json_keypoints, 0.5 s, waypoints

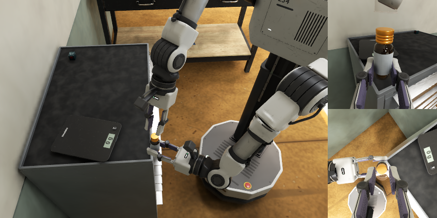R 674 -136 203, 34 7 -94, 18 -98 0, 25. L 680 -135 97, 26 -96 -5, -96 -26 0, 27. Camera 957 152 780, -47 -42 -78, -66 75 0
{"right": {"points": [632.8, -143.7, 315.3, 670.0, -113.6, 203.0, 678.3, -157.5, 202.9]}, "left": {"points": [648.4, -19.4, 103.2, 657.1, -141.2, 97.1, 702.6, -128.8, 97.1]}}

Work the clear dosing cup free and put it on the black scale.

{"right": {"points": [659.9, -219.5, 300.7, 698.7, -192.8, 188.5, 704.7, -233.5, 188.4]}, "left": {"points": [648.4, -19.8, 103.5, 670.2, -138.1, 97.2, 689.5, -132.8, 97.2]}}
